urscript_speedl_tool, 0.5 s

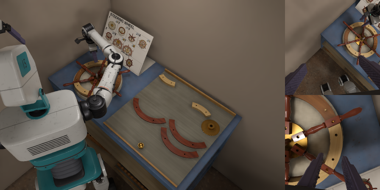R -322 1196 1223, 0 100 8, -27 -8 96, 46. L -627 781 882, 12 93 35, 97 -19 16, 128. Base. Camera 1311, 0 80 60, 100 0 0

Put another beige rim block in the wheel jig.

speedl(in_tool([-0.210, -0.129, -0.026, 0.05, -0.12, 0.32]), a=5) # right
rq_move(164) # right
speedl(in_tool([0.000, 0.000, 0.000, 0.00, 0.00, 0.00]), a=5) # left
rq_move(0) # left
set_base([0.000, 0.000, 0.000])
